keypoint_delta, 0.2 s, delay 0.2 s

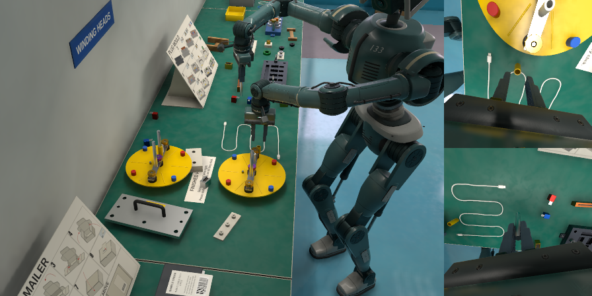R 80 945 1731, 0 100 -1, -20 1 98, 11. L 139 1049 1456, 1 100 -1, -99 1 12, 31. Base. Camera 1135, 0 60 80, 100 0 0

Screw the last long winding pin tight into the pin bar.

R500499500498501510503501489 L501511499492500501502501501 B500500500
